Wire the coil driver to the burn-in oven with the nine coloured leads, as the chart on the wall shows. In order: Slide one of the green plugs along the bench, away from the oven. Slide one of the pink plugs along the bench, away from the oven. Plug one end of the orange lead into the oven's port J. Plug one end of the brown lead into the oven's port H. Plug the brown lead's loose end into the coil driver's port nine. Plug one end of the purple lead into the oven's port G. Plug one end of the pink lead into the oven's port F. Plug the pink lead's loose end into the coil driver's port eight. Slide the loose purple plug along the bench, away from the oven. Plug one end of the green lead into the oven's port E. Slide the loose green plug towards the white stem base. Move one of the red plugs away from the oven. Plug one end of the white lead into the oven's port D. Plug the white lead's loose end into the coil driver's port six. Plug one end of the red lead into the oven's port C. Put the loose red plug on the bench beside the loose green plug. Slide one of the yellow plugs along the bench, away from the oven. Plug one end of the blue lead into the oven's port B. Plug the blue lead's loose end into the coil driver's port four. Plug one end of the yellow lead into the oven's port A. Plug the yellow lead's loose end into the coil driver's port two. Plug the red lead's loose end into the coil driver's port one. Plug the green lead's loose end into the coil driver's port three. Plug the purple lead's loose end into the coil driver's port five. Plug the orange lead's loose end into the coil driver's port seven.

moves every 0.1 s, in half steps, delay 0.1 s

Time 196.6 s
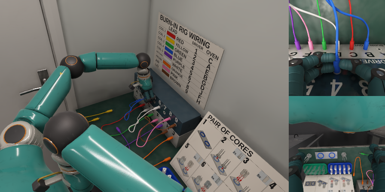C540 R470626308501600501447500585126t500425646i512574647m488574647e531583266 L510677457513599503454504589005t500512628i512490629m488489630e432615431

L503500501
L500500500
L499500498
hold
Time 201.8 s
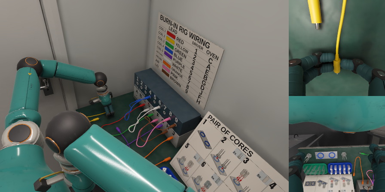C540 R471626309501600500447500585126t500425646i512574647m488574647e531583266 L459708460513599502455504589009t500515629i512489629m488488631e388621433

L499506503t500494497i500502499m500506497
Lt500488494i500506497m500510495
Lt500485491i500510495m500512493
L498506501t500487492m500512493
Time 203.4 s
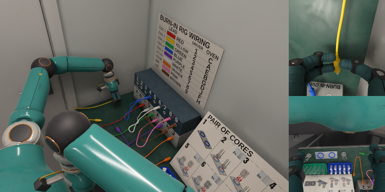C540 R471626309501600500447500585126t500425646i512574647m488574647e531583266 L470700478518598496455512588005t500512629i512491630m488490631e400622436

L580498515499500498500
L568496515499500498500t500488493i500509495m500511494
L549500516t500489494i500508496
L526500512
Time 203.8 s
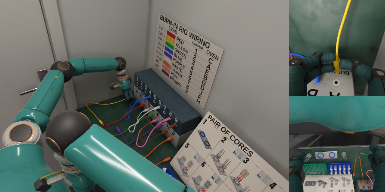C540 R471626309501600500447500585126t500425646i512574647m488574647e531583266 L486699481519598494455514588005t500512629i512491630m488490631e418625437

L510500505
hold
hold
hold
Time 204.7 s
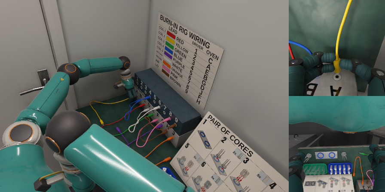C540 R471626309501600500447500585126t500425646i512574647m488574647e531583266 L490699483519598494454514588005t500512629i512491630m488490631e425628436

L508500505
L509500507
L511500507
L512498508500500500500t500488492i500510494m500512493
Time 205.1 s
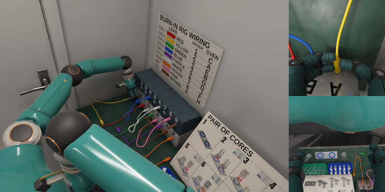C540 R471626309501600500447500585126t500425646i512574647m488574647e531583266 L492699484518598494454514588005t500512629i512491630m488490631e428629435

L514498508t500486492i500511494m500513493
L516500509t500485491i500512493m500514492
L517498511
L519498510t500485490i500513492
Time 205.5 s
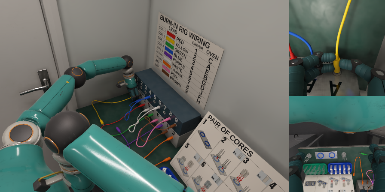C540 R470626308501600500447500585126t500425646i512574647m488574647e531583266 L493699485518598494454514588005t500512629i512490631m488489631e432631435

L516500509m500515491
L514500508
L511500507
L508500504
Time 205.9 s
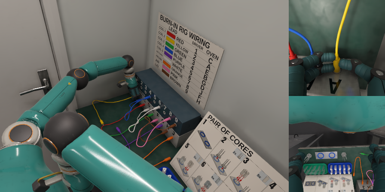C540 R470626308501600501447500585126t500425646i512574647m488574647e531583266 L493699485518598494454514588004t500511629i512490630m488489631e434632434

L503500501
L499500498
hold
hold
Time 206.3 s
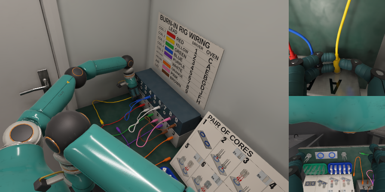C540 R471626309501600500447500585126t500425646i512574647m488574647e531583266 L493699485518598494454514588004t500511629i512490630m488489631e431630435

hold
Lt500489492i500510494m500511493
Lt500497497i500501498m500503497
Lt500505500i500494500m500495499
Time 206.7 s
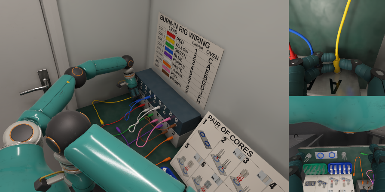C540 R471626309501600500447500585126t500425646i512574647m488574647e531583266 L493699485518598494454514588005t500512629i512490630m488489631e431630435

Lt500506501i500493500m500494499
Lt500506501i500493501m500494500
Li500496501
Lt500501500i500499500m500499500
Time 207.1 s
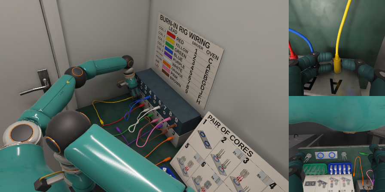C540 R471626309501600500447500585126t500425646i512574647m488574647e531583266 L493699485518598494454514588017t500518630i512484631m488484630e431631435

L497500499
L494484500t500499500
L487464500
L463458497502506499500e455464504
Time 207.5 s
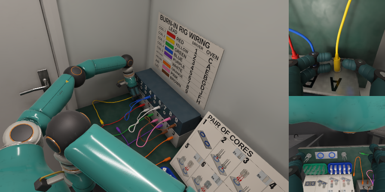C540 R471626309501600500447500585126t500425646i512574647m488574647e531583266 L493697485518598494454514588018t500518629i512483631m488483630e431630435

L431468494501518502500e427462506
L419484490501534502500e420474504
L425498483503550501500
L436506471503558503500
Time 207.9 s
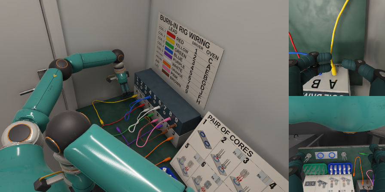C540 R471626309501600500447500585126t500425646i512574647m488574647e531583266 L478691483517598492472512595018t500518629i512483630m488483630e417623436

L444508459503560503500
L452510445504560500500
L457510437504560500500
L461512429504558500500
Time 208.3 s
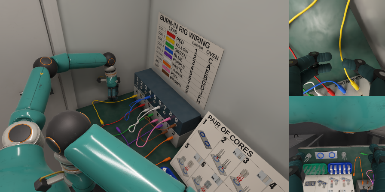C540 R471626309501600500447500585126t500425646i512574647m488574647e531583266 L466693473512599489517508598018t500518629i512483630m488483630e402621436

L463512424503558501500
L466512421502558499500
L466512421502558499500
L468510425502558499500
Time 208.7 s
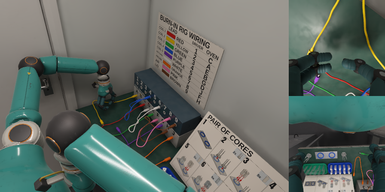C540 R471626309501600500447500585126t500425646i512574647m488574647e531583266 L458695456507599488558505582018t500518629i512483630m488483630e389620433

L469506428502554499500
L475504443502544499500
L479504461502532499500
L488502479499518498500
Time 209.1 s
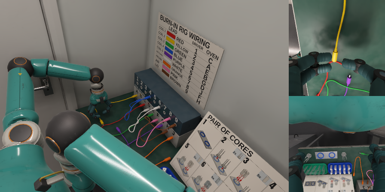C540 R471626309501600500447500585126t500425646i512574647m488574647e531583266 L452696442504599488583503555018t500518629i512483630m488483630e380620430

hold
hold
L506518500
L512536498499500503500
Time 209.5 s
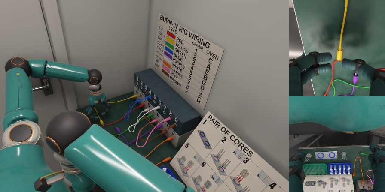C540 R471626309501600500447500585126t500425646i512574647m488574647e531583266 L451697441504599488586503551018t500518629i512483630m488483630e378619429

L512542498
L506538500
L502532499
L500526500
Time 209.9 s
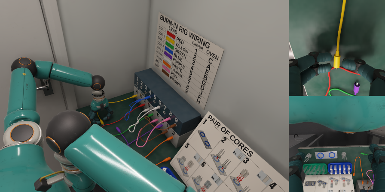C540 R471626309501600500447500585126t500425646i512574647m488574647e531583266 L453705440503599487586504550018t500518629i512483630m488483630e383621431

L500514500
L500506500i500500501
hold
Li500500502
Lt500497501i500503502m500504500
Lt500496500i500504501m500505500
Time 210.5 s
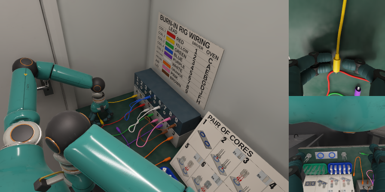C540 R471626309501600500447500585126t500425646i512574647m488574647e531583266 L453707440503599488586504551017t500517629i512484629m488483630e384621432

hold
Lt500497500i500504501m500505500
L498504501t500502501i500504501m500499500
Lt500499499i500501500m500502499
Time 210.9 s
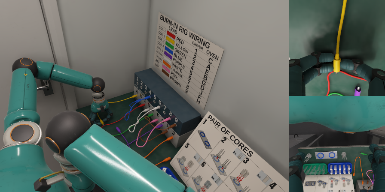C540 R471626309501600500447500585126t500425646i512574647m488574647e531583266 L453708440503599488586504551010t500514629i512487629m488487631e384621432

Lt500493496i500504498m500506496
Lt500487492i500508496m500511494
Lt500487492i500509496m500511494
L500504500t500487492i500511495m500512494
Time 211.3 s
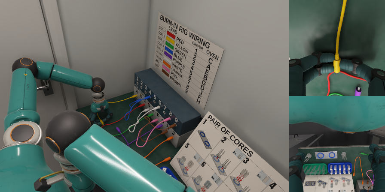C540 R471626309501600500447500585126t500425646i512574647m488574647e531583266 L453708440503599488586504551006t500512628i512489628m488489629e383621432

hold
L500506500
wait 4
L501478502500498500500
L502456506500496500500
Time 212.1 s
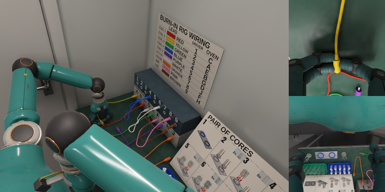C540 R471626309501600500447500585126t500425646i512574647m488574647e531583266 L453708440503599488586504551005t500512628i512489628m488490629e383621432

L509440518500482500500t500489493i500509495m500510495
L516436532500464500500t500492496i500507497m500508497
L521432544500452500500
L524430547500446500500
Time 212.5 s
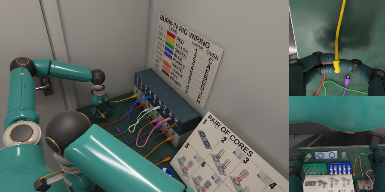C540 R471626309501600500447500585126t500425646i512574647m488574647e531583266 L455696444504599489578504563006t500512628i512489629m488490630e382620431

L525430548500442500500t500491495
L528430547500440500500
L531434544500438500500
L535438542500438500500t500490494i500508495m500508495
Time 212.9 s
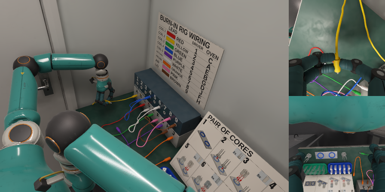C540 R471626309501600500447500585126t500425646i512574647m488574647e531583266 L460681455509599491544504590006t500512628i512489629m488490630e386619432

L543446540500438500500
L554454535500438500500t500491495i500508496m500508496e557488509
L565464531500438500500e567486507
L573472528502440499500
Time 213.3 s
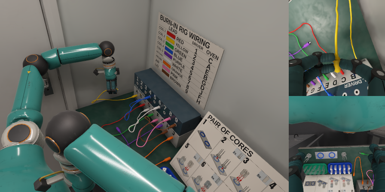C540 R471626309501600500447500585126t500425646i512574647m488574647e531583266 L470669464511599496498504600006t500512628i512489629m488490630e396617434

L573494524500446500500t500490494
L572512520500458500500t500489493i500509495m500509495
L556538518502476499500t500490494
L539552518502492499500t500491495i500508496m500508496
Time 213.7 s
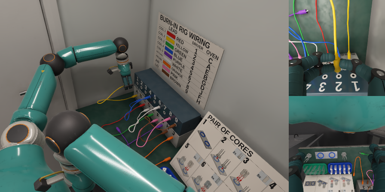C540 R471626309501600500447500585126t500425646i512574647m488574647e531583266 L486667469512599500460504591006t500512628i512489629m488490630e413616435

L529546521t500490494i500509495m500509495
L530530519t500491495i500508496m500508496
L521516511
hold
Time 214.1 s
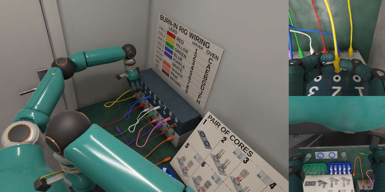C540 R471626309501600500447500585126t500425646i512574647m488574647e531583266 L494676473512599501456504590006t500512628i512489629m488490630e422620435

hold
hold
hold
hold
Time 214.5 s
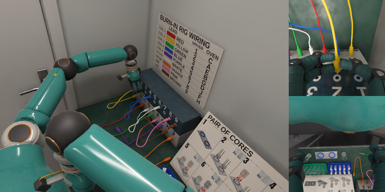C540 R471626309501600500447500585126t500425646i512574647m488574647e531583266 L495677474512599502457504590006t500512629i512489630m488490630e423621435

hold
L503498501
L508498504
L510498505500502500500
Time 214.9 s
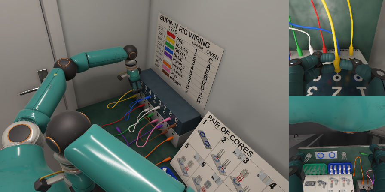C540 R471626309501600500447500585126t500425646i512574647m488574647e531583266 L495677474512599502457504590006t500512629i512489630m488490630e423621435

L510500505
L510500505
L510500505
L511500507
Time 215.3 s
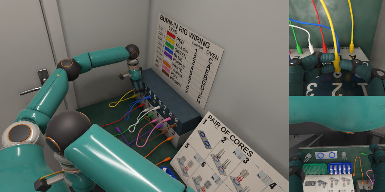C540 R471626309501600500447500585126t500425646i512574647m488574647e531583266 L497676475512599501457504590006t500512629i512489630m488490630e426621434

L511500507
L512498508t500490494i500509494m500509495
L514500510t500489492i500510493m500510494
L514500510t500487492i500511493m500511494e521494494
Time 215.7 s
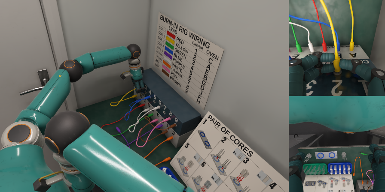C540 R471626309501600500447500585126t500425646i512574647m488574647e531583266 L498676476512599501457504590006t500512629i512489629m488490631e429622434

L517500511502500499500
L517500511
L514500510i500511495m500512493
hold
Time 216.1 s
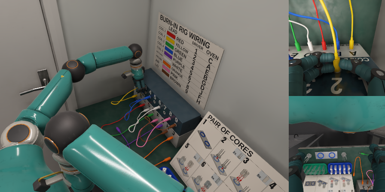C540 R470626308501600500447500585126t500425646i512574647m488574647e531583266 L499676476511599502458503590005t500511628i512489629m488489630e432621433

L511500507
L506500504
L503500501
L500500500
